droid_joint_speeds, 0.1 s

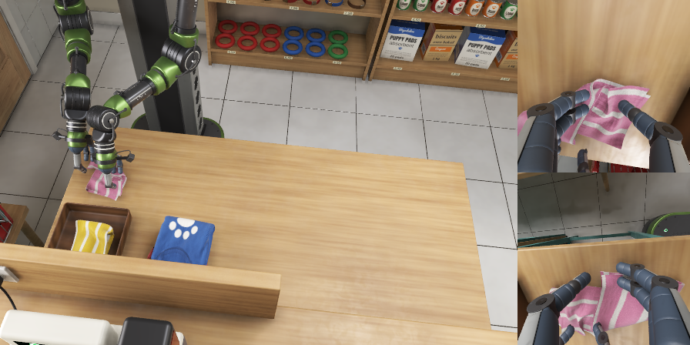R joints -21 -8 100 -17 -47 -156, 489 -95 22, 13 2 -99, -99 -6 -13, 36, tips 0 -27 146, 12 26 147, -12 26 147. L joints -28 9 85 -24 -64 -138, 529 21 28, -3 -1 -100, 99 15 -3, 40, tips 0 29 146, 12 -28 147, -12 -28 147. Torso joints 673. Base. Camera 1303 589 1356, -55 -6 -83, -17 99 4

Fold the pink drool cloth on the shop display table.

[0.00, 0.00, 0.00, 0.00, 0.00, 0.00, 0.70, 0.000, 0.000, 0.000, 0.000, 0.000, 0.000, 0.000, 0.000, 0.000, 0.00, 0.01, 0.10, 0.02, -0.09, -0.05, 0.67, 0.000, 0.000, 0.000, 0.000, 0.000, 0.000, 0.000, 0.000, 0.000, 0.000, 0.000, 0.000, 0.00]
